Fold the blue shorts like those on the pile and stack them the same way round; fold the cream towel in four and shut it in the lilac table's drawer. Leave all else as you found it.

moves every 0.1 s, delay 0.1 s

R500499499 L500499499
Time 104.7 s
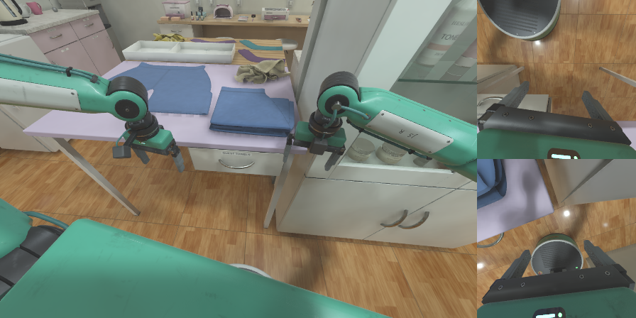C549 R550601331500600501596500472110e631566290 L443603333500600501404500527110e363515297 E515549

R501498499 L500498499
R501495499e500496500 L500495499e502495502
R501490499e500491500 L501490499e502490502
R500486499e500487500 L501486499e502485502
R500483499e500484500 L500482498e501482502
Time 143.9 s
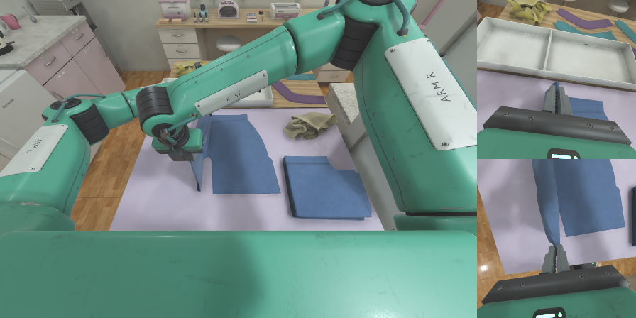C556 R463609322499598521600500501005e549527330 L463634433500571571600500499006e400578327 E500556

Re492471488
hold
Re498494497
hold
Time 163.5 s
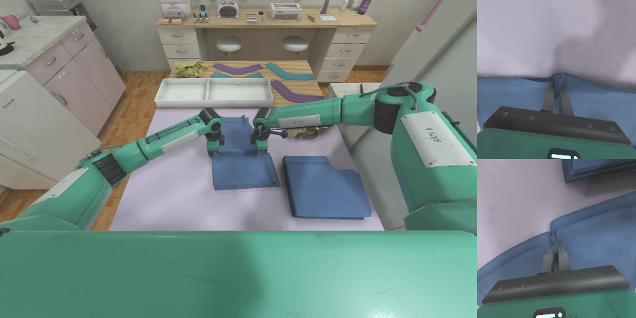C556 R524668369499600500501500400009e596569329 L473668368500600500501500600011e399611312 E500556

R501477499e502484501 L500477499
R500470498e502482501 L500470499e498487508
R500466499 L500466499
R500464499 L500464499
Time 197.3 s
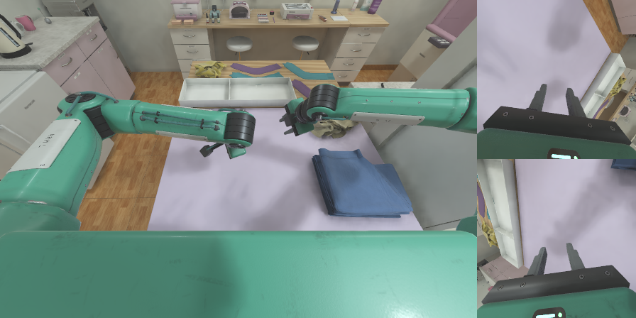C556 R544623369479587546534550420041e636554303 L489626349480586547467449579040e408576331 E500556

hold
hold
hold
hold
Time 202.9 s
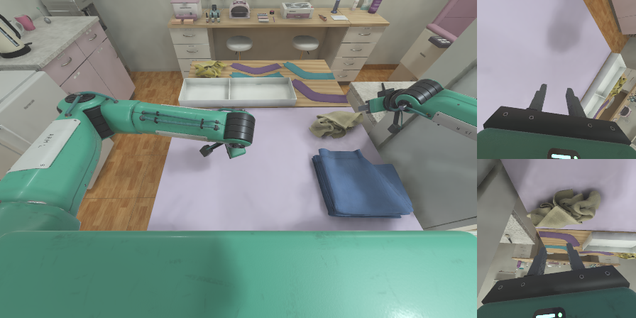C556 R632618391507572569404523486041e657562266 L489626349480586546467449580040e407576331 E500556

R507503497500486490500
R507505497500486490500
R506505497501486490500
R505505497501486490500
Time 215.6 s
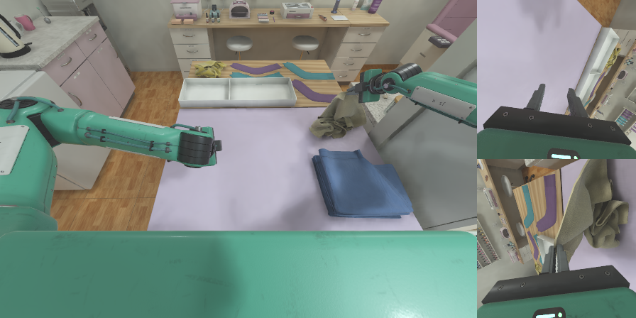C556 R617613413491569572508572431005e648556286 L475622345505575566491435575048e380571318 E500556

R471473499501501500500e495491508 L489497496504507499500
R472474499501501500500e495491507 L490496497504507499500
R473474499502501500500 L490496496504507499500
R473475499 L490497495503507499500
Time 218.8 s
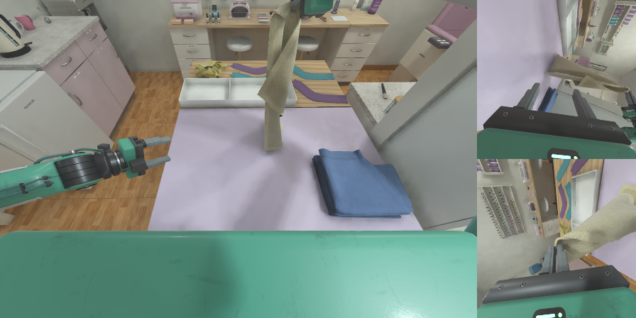C556 R534535389486553584508585448005e625522306 L443612334570539560527408528068e338560245 E500556

R502500500
Le501503500
hold
hold
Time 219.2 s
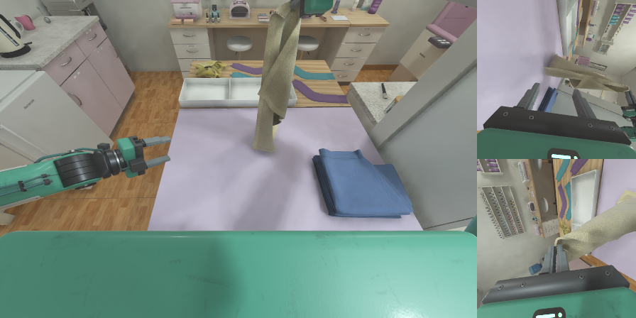C556 R534535389486553584508585448005e625522305 L443611334570539560527408528068e337560244 E500556

hold
Le501500503
Le501500503
Le501500502
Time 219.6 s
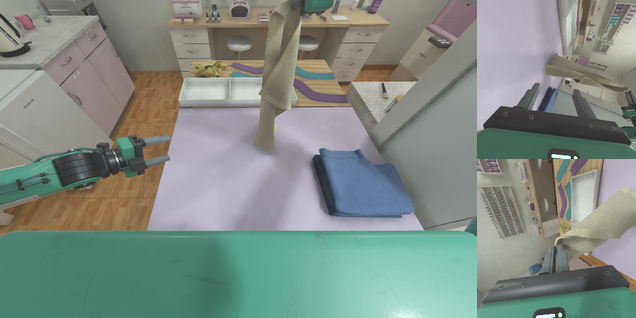C556 R534535389486553584508585448005e625522305 L443611334570539560527408528068e337560244 E500556

hold
hold
Le501500502
hold
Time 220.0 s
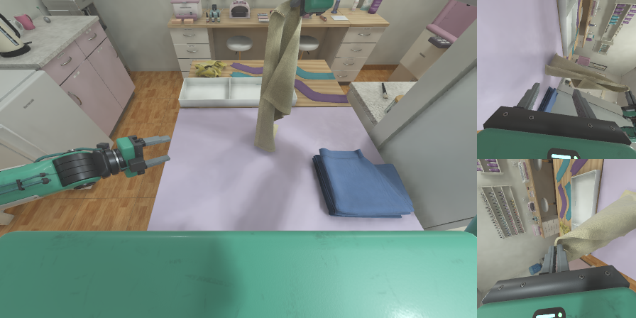C556 R534535389486553584508585448005e625522305 L443611334570539560527408528068e337560244 E500556

hold
hold
hold
hold
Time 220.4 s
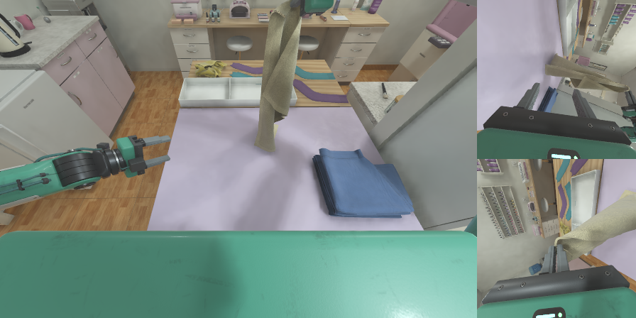C556 R534535389486553584508585448005e625522305 L443611334570539560527408528068e337560244 E500556

Le500513495
hold
Le501501501
Le501501501
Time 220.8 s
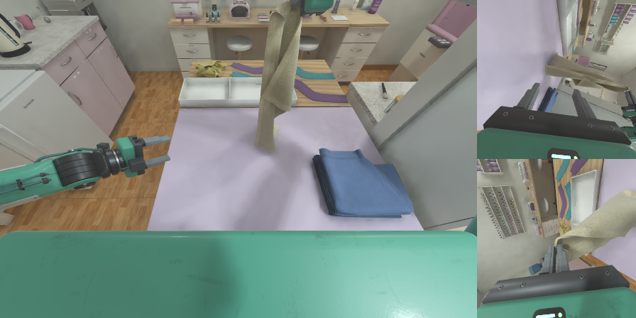C556 R534535389486553584508585448005e625522305 L443611334570539560527408528068e337560244 E500556

Le501501502
Le501519492
Le501521491
Le501523490
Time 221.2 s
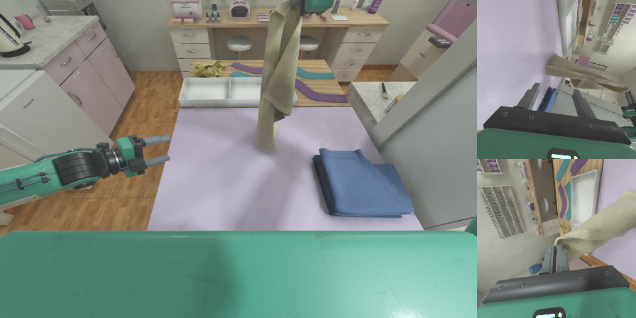C556 R534535389486553584508585448005e625522305 L443611334570539560527408528068e337560244 E500556

Le501526489
Re498501501 L500499499e502530487
Le502535485
Le503540482
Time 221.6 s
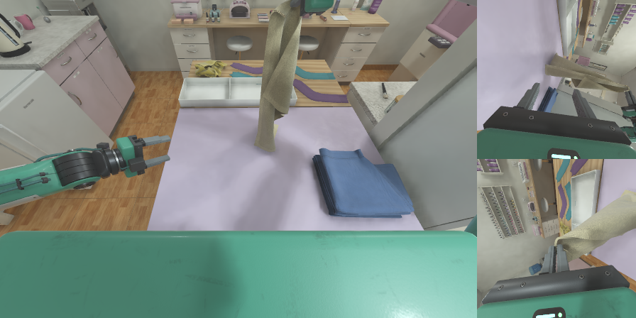C556 R534535389486553584508585448005e625522306 L443611334570539560527408528068e337560244 E500556

Le504547479
Le504550478
Le501529487
R501498498e500500500 Le501510496
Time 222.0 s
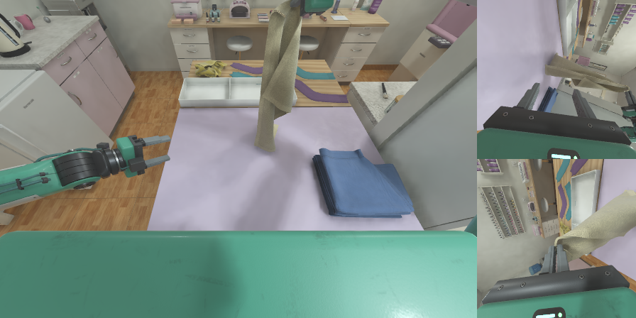C556 R534534389486553584508585448005e625522305 L443611334570539560527408528068e337562244 E500556

R496490493501499500500e499491501 L498495494501504499500e500498494
R489479483e496484500 L493493493503506499500e500489492
R485477477502499501500e493487499 L490500495505507499500e500494493
R484474477502498501500e493487498 L487498497506508499500
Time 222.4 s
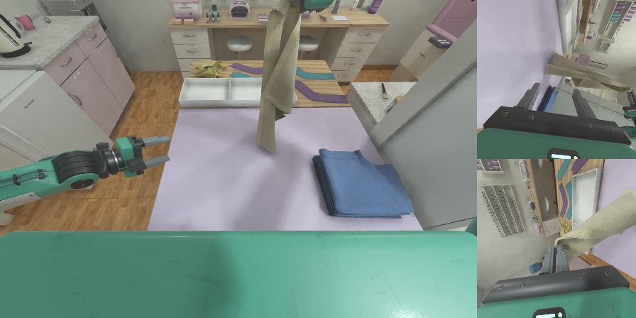C556 R531531385485552584508586449005e623518305 L442611333572539558528408527068e337561242 E500556

R490480484 L487495498506507498500
R496491492e497495501 L491493498
Re500495502
R502498499501500500500
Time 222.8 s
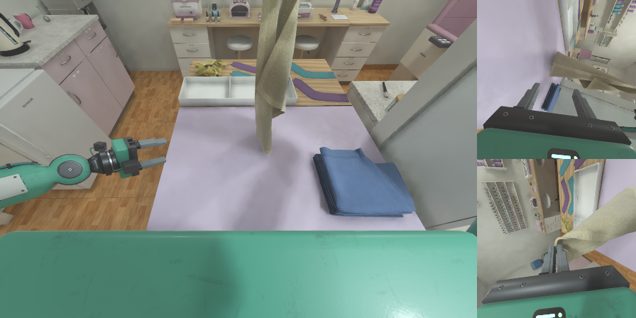C556 R527523380484551585508586450005e622514304 L440610332575537555530407523068e337558240 E500556

R503501498501500500495
hold
hold
hold
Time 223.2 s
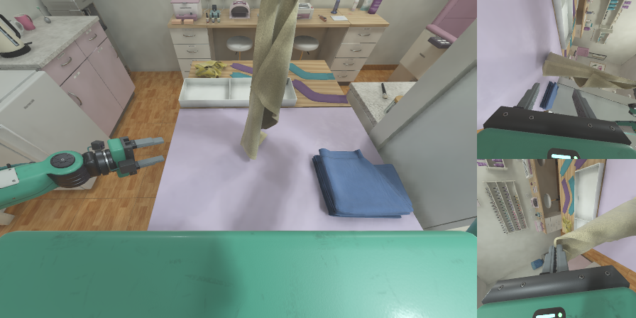C556 R527524380484550585508587451003e622515304 L439610333576534555528406520068e337559239 E500556

hold
hold
hold
hold
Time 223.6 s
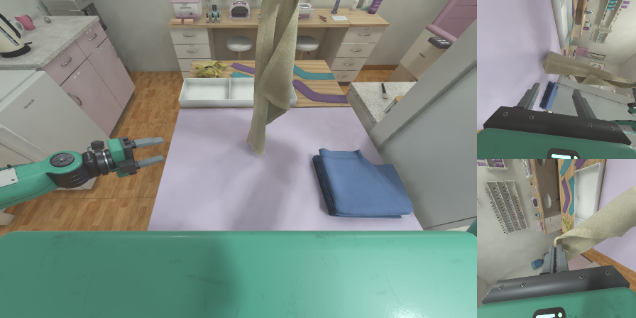C556 R527524380484550585508587451003e622515304 L439610333576534555528406520068e337559239 E500556

hold
R503499498 L503499499
hold
hold
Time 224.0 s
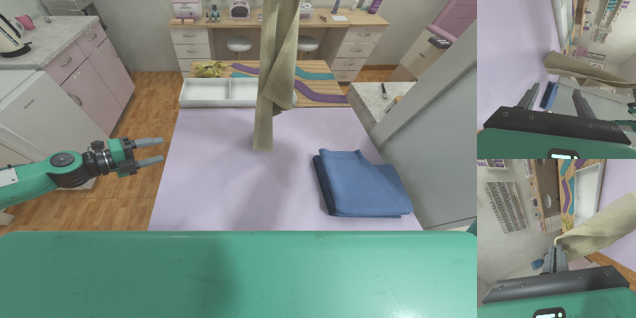C556 R527524380484550585508587451003e623515304 L439610333576534555528406520068e337559239 E500556

hold
hold
hold
hold
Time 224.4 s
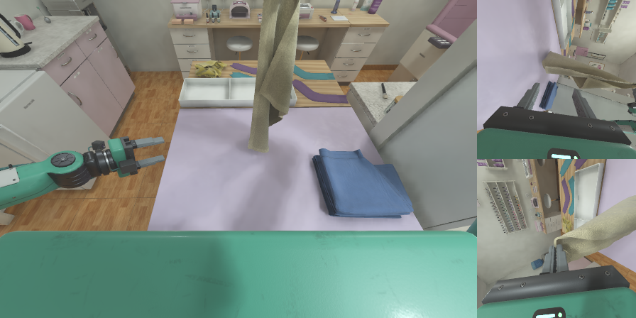C556 R527524380484550585508587451003e623515304 L439610333576534555528406520068e337559239 E500556

hold
hold
hold
hold
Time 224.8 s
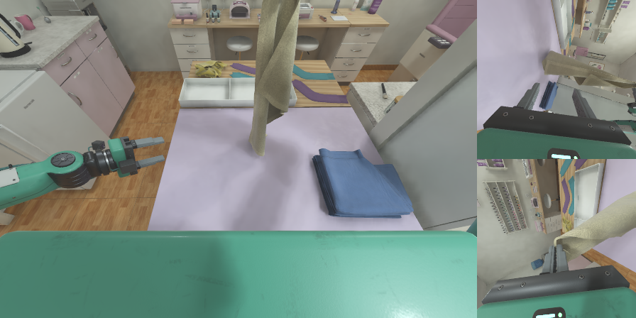C556 R527524380484550585508587451003e623515304 L439610333576534555528406520068e337559239 E500556

hold
hold
hold
hold
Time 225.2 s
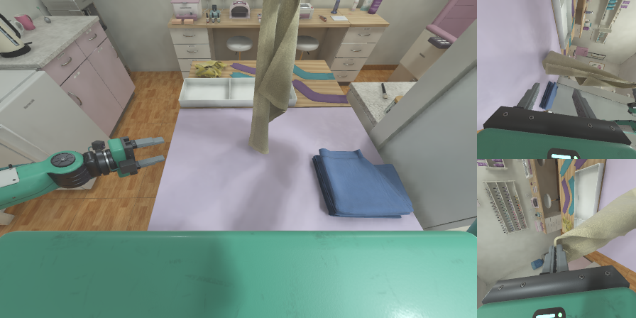C556 R527524380484550585508587451003e623515304 L439610333576534555528406520068e337559239 E500556

hold
hold
hold
hold
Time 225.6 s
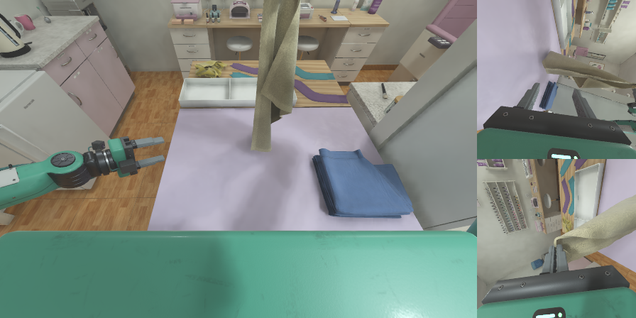C556 R527524380484550585508587451003e623515304 L439610333576534555528406520068e337559239 E500556

hold
hold
hold
hold
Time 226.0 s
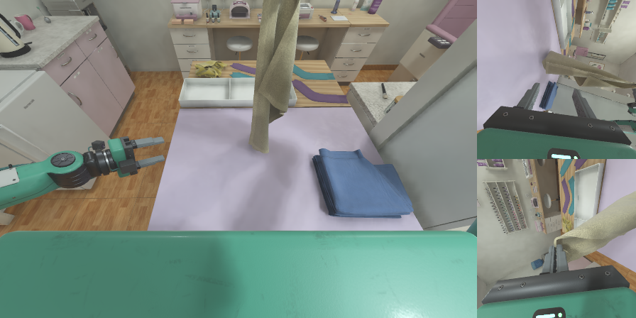C556 R527524380484550585508587451003e623515304 L439610333576534555528406520068e337559239 E500556

hold
hold
hold
hold
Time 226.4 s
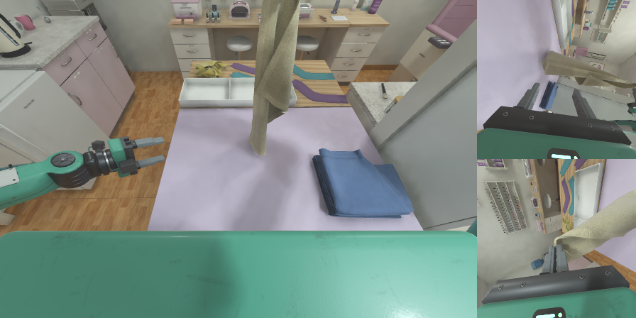C556 R527524380484550585508587451003e623515304 L439610333576534555528406520068e337559239 E500556

hold
hold
hold
hold
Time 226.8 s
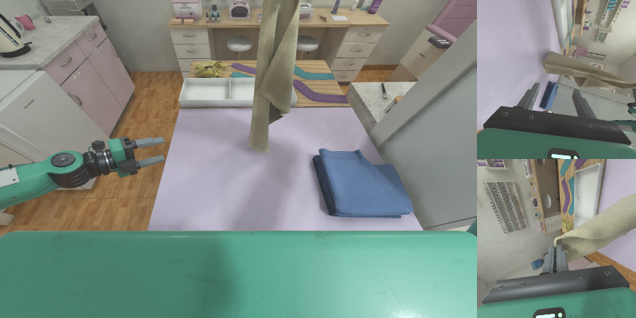C556 R527524380484550585508587451003e623515304 L439610333576534555528406520068e337559239 E500556

hold
hold
hold
hold
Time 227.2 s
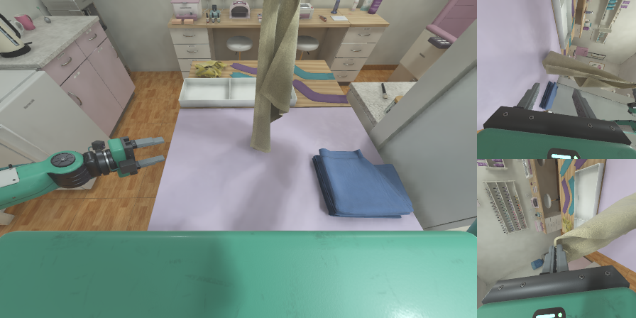C556 R527524380484550585508587451003e623515304 L439610333576534555528406520068e337559239 E500556

hold
hold
hold
hold
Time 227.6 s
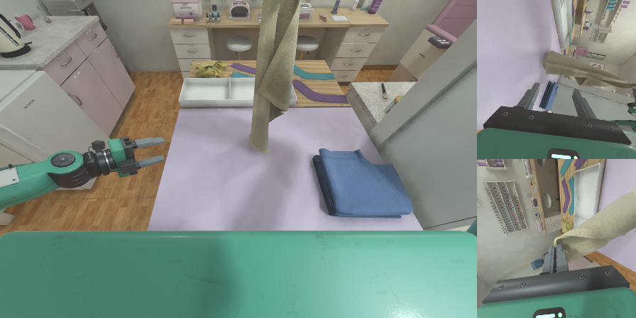C556 R527524380484550585508587451003e623515304 L439610333576534555528406520068e337559239 E500556

hold
hold
hold
hold
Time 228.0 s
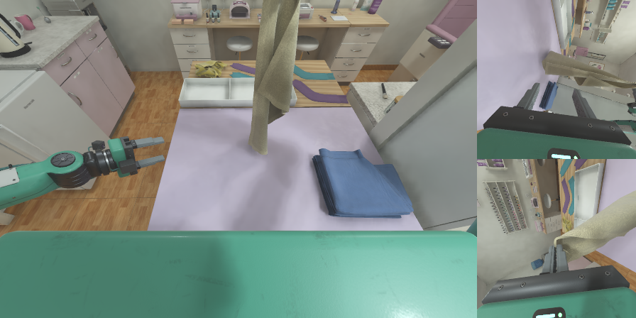C556 R527524380484550585508587451003e623515304 L439610333576534555528406520068e337559239 E500556

hold
hold
hold
hold
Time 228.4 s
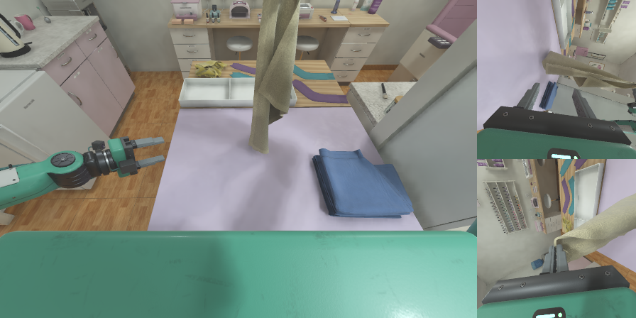C556 R527524380484550585508587451003e623515304 L439610333576534555528406520068e337559239 E500556

hold
hold
hold
hold
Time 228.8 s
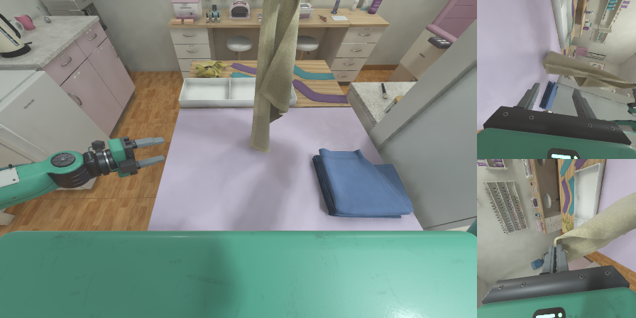C556 R527524380484550585508587451003e623515304 L439610333576534555528406520068e337559239 E500556

hold
hold
hold
hold
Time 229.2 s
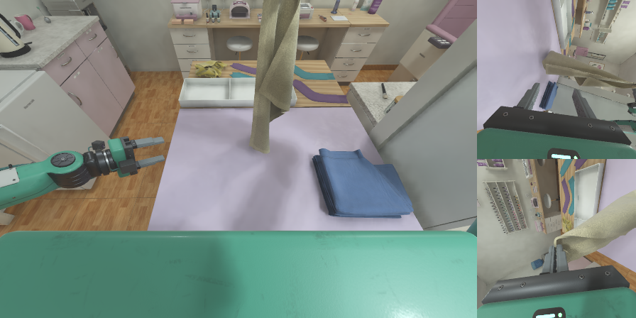C556 R527524380484550585508587451003e623515304 L439610333576534555528406520068e337559239 E500556

hold
hold
hold
hold
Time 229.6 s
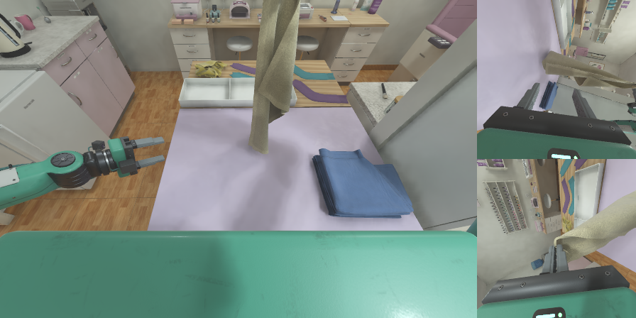C556 R527524380484550585508587451003e623515304 L439610333576534555528406520068e337559239 E500556

hold
hold
hold
hold
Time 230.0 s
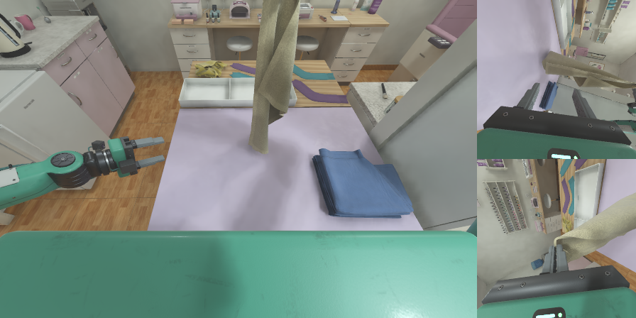C556 R527524380484550585508587451003e623515304 L439610333576534555528406520068e337559239 E500556

hold
hold
hold
hold
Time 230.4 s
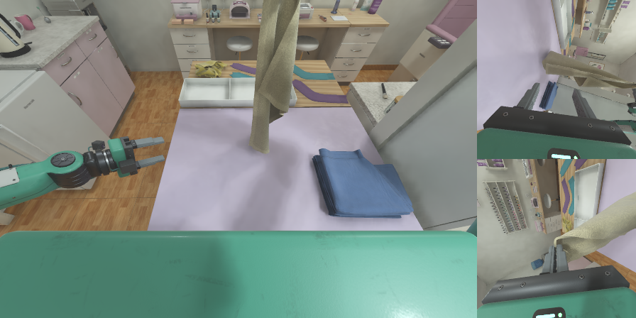C556 R527524380484550585508587451003e623515304 L439610333576534555528406520068e337559239 E500556

hold
hold
hold
hold
L502501510495500499500
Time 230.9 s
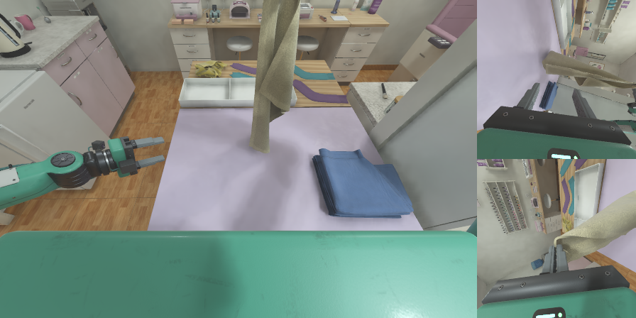C556 R527524380484550585508587451003e623515304 L439610333576534555528406520068e337559239 E500556

L505504520489500498500
L507506526486501497497
L508507527484501497500
L509508527483501497500
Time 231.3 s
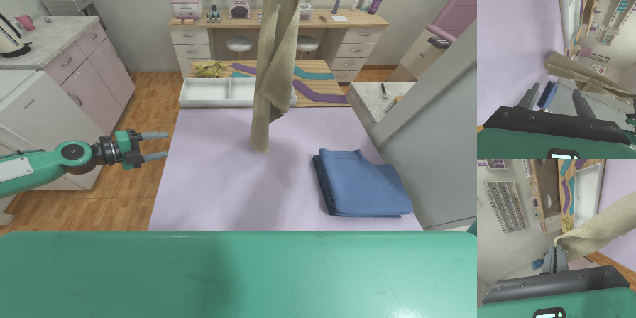C556 R527524380484550585508587451003e623515304 L441612342578539548524409534065e338561253 E500556

L511509525483501497500
L513509525484502496495
L513509524484502496500
L514510523484501497500
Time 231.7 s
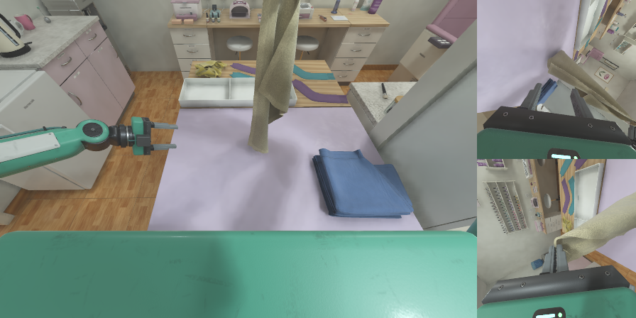C556 R527524380484550585508587451003e623515304 L446616353582545535521419556060e343563270 E500556

L515510523484501497500
L516510522484502497495
L517510521484502497500e520511537
L518510521483501497500e520519532
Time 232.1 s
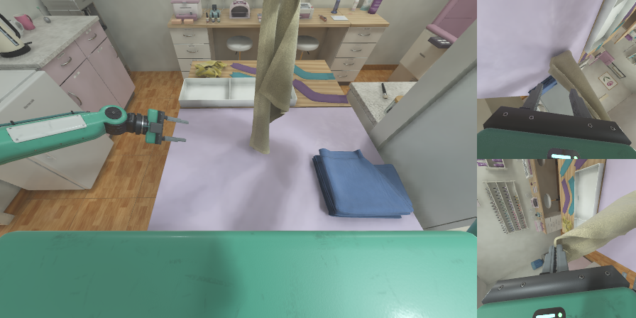C556 R527524380484550585508587451003e623515304 L452621363585548521519434573055e350566285 E500556

L518511520483501497500e522525530
L518511519484501496495e523527527
L519511519484501496500e526525528
L521512518485502498500e529523529
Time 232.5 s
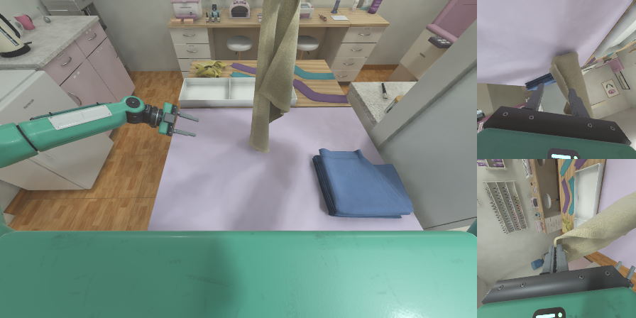C556 R527524379484550585508587451003e623515304 L460626372588547507517454587050e360577297 E500556

L523513517486503501500e533520531
L528514515487503503497
L533515513488503504500
L539516512488503504500
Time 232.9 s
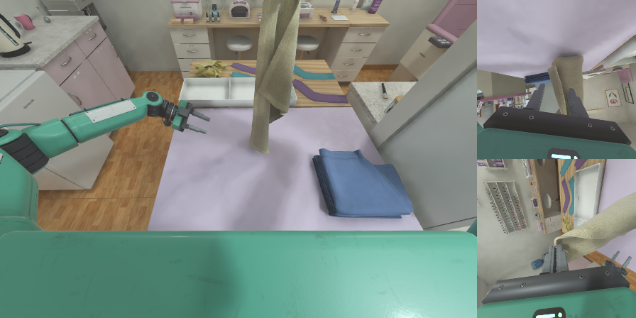C556 R527524379484550585508587451003e623515303 L471632380588548493522474594047e374583310 E500556

L543517511488503504500e549516530
L546517510488503504497e554516529
L547518509488503504500e558512527
L538513506491502503500e549507521
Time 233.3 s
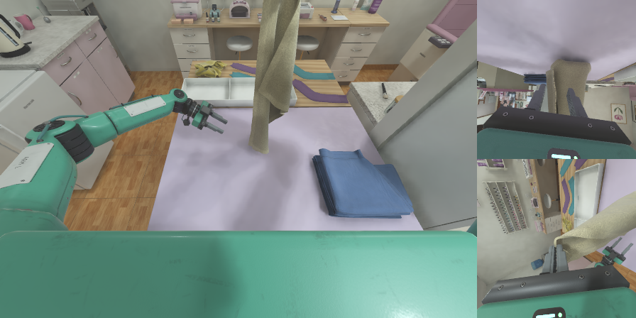C556 R527524379484550585508587451003e623515303 L489640385584550479527493596044e396589322 E500556

L518506502496501502500e526504510
R499499498
L498498498
hold
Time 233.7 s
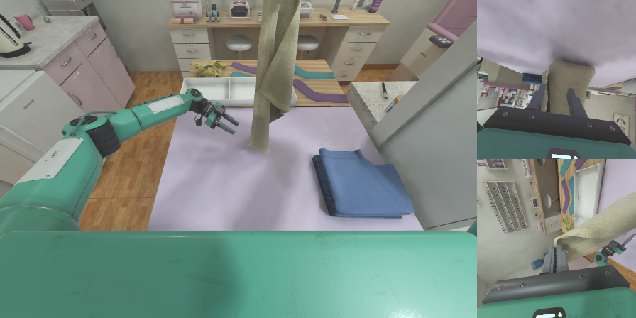C556 R527524379484550585508587451003e622515303 L496643386583550475529500596044e402590324 E500556

L500499499
hold
hold
hold
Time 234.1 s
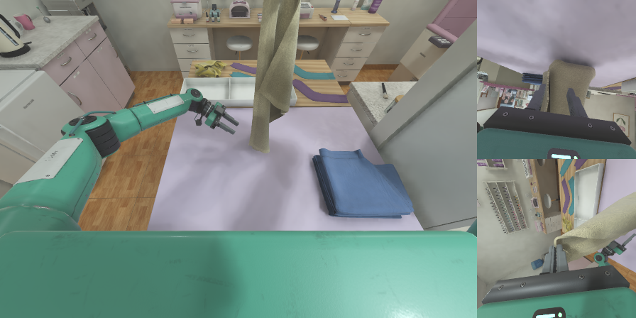C556 R527524379484550585508587451003e622515303 L496643386583550475529500596044e402590324 E500556

hold
hold
hold
hold
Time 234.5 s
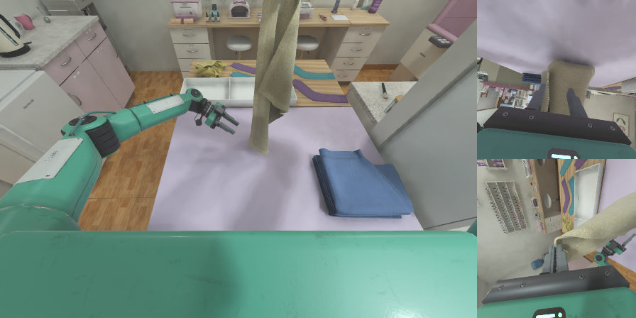C556 R527524379484550585508587451003e622515303 L497643386583550475529500596044e402590324 E500556

hold
hold
hold
hold
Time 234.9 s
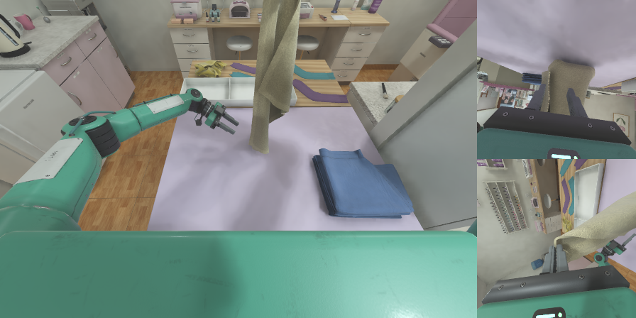C556 R527524379484550585508587451003e622515303 L497643386583550475529500596044e402590324 E500556

hold
hold
hold
hold
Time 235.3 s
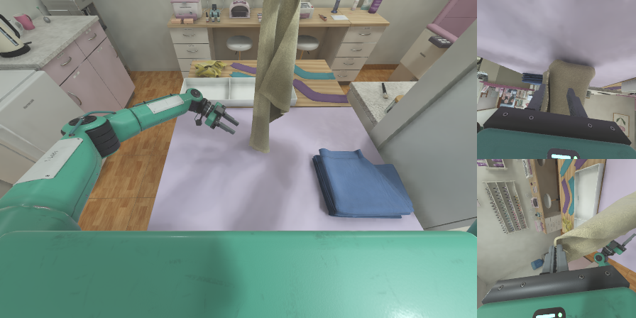C556 R527524379484550585508587451003e622515303 L497643386583550475529500596044e402590324 E500556

hold
hold
hold
hold
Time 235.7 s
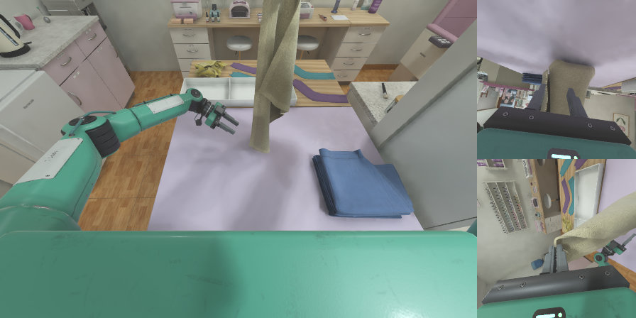C556 R527524379484550585508587451003e622515303 L497643386583550475529500596044e402590324 E500556

hold
hold
hold
hold
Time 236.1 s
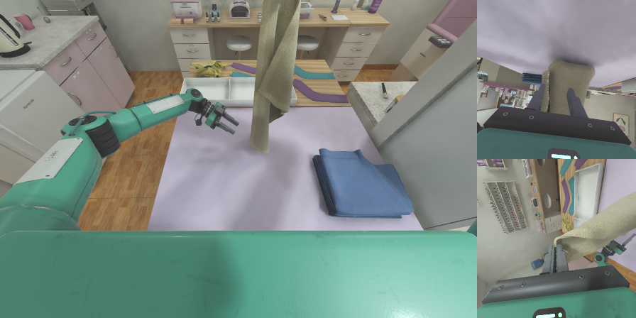C556 R527524379484550585508587451003e622515303 L497643386583550475529500596044e402590324 E500556

hold
L505502490500500500497
L511506480500500500496
L513508475
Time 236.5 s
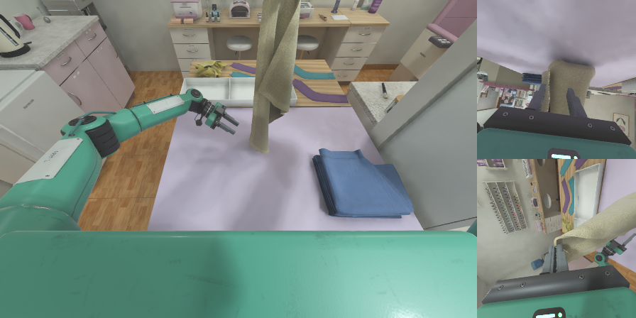C556 R527524379484550585508587451003e622515303 L498644383583550475529500596040e400591323 E500556

L513509477500500500496e497505496
L515510481e503506498
L518511484e508508500
L519511488e512509501
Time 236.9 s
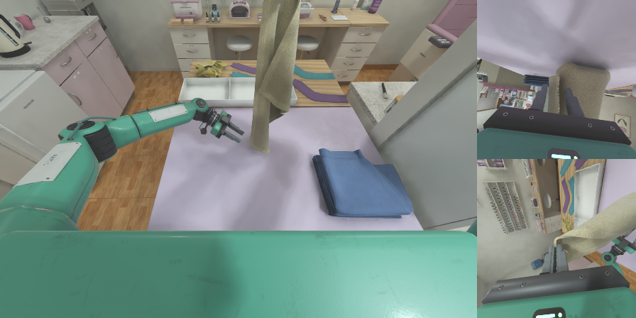C556 R527524379484550585508587451003e623515303 L505648375583550475529500596036e400594322 E500556

L518511491e513509501
L517509493e514507502
L515508494e513506502
L512506495e511505502
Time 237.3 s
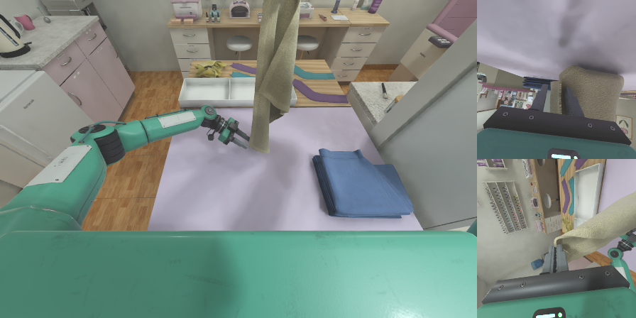C556 R527525379484550585508587451003e622515303 L512653372583550475529500596036e405596323 E500556

L510506495
L506503496
hold
hold
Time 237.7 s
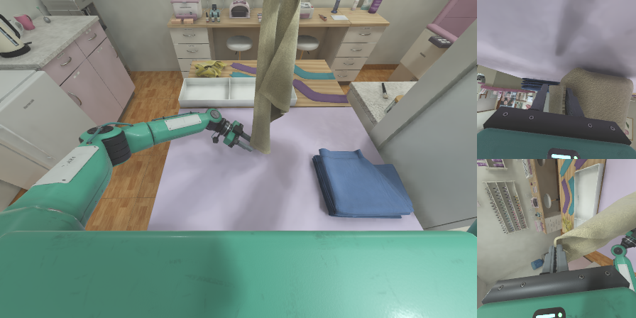C556 R527524379484550585508587451003e622515303 L516655370583550475529500596036e407597323 E500556

hold
hold
L499499499
L498499500
